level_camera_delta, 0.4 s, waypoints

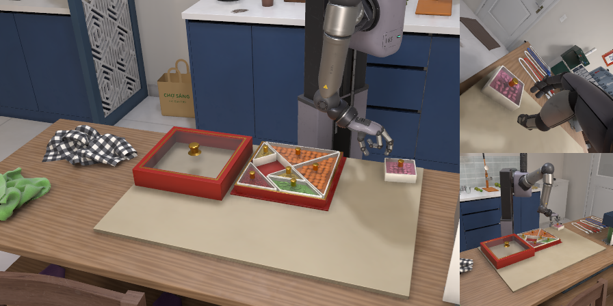R 362 757 1247, 26 96 -12, 87 -28 -40, 42, tips 12 12 104, 20 66 105, 5 67 105, -8 34 55. Base. Camera 852, -3 51 86, 100 6 0

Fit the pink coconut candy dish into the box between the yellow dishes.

R573505506500492498500t500500500i500500500m500500500r500500500 B500500500
